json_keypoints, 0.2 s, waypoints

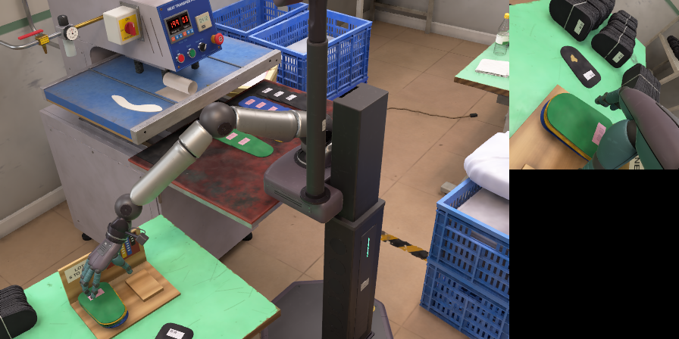R 266 687 105, 0 1 -100, 6 100 1, 96, tips 15 -18 120, 21 107 123, 4 112 122, -13 113 119, -28 110 98. Base. Camera -865 1188 1296, 58 -57 -58, -72 -69 -5
{"arm": {"points": [266.1, 686.8, 224.6, 263.0, 629.5, 104.3, 269.7, 745.3, 104.9], "thumb": [15.4, -18.0, 120.3], "index": [21.0, 107.4, 123.5], "middle": [3.7, 112.1, 122.3], "ring": [-12.7, 112.6, 118.5], "little": [-28.3, 109.8, 98.3]}, "base": [0.0, 0.0, 0.000]}

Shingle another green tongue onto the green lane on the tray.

{"arm": {"points": [266.5, 719.8, 190.4, 264.2, 663.8, 69.5, 269.8, 779.6, 71.3], "thumb": [15.4, -18.1, 120.3], "index": [21.4, 111.4, 121.3], "middle": [3.7, 112.4, 122.2], "ring": [-12.7, 112.8, 118.5], "little": [-28.1, 109.8, 98.7]}, "base": [0.0, -0.1, 0.000]}
